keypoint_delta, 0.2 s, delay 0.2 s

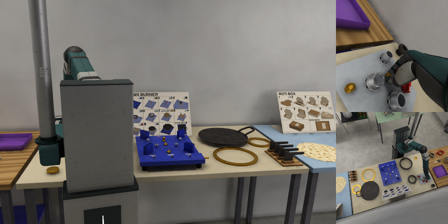R -610 618 1668, 0 100 0, -51 0 86, 4, tips 15 33 124, 16 58 126, 6 44 68. Base. Camera 1464, 1 26 97, 100 -3 0

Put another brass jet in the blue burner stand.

R506435498497499504502499497t501508498i501493497m500500496 B500500500
